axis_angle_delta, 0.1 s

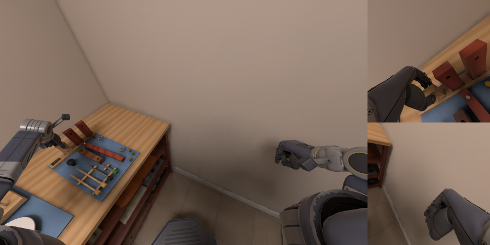R 304 -389 197, -1 0 -100, 100 1 -1, 0, tips 21 44 80, 17 48 124, 6 44 75, -10 40 66, -22 38 59. L 537 613 83, 0 0 -100, -48 -87 0, 15, tips 15 -31 124, 23 -61 125, 6 -61 125, -9 -40 59, -21 -40 53. Base. Camera 113 -6 638, 70 -6 -72, -9 -100 0

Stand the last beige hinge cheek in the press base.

right position: 0.0 0.0 0.0; rotation: 0.97 -0.23 0.03 0.1; thumb: 0.0 -0.1 0.0; index: 0.0 0.0 0.0; middle: 0.0 0.0 -0.1; ring: 0.0 -0.1 0.1; little: 0.0 0.0 0.0
left position: 0.0 0.1 3.0; rotation: 0.42 0.79 0.45 0.1; gripper: 0.0; thumb: 0.2 -1.8 -0.6; index: -0.1 0.9 -0.3; middle: 0.0 0.9 -0.4; ring: 0.0 -0.1 -0.1; little: 0.0 -0.1 -0.2
